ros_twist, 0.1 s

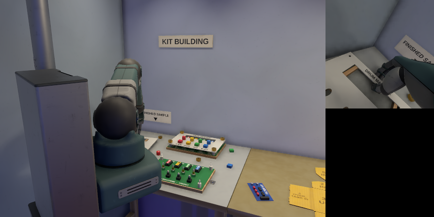R 462 619 17, -11 10 -99, 72 69 -1, 19, tips 15 30 125, 24 65 126, 6 62 125. Base. Camera -223 -601 550, 56 79 -26, 81 -58 -1

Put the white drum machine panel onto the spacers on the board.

twist: {linear: {x: 0.000, y: 0.000, z: 0.000}, angular: {x: 0.00, y: 0.00, z: 0.00}}
gripper: {position: 0.014}
thumb: {thumb_x: 0.000, thumb_y: 0.048, thumb_z: 0.000}
index: {index_x: 0.002, index_y: -0.034, index_z: -0.007}
middle: {middle_x: 0.000, middle_y: 0.021, middle_z: -0.008}
cmd_vel: {linear: {x: 0.000, y: 0.000}, angular: {z: 0.00}}
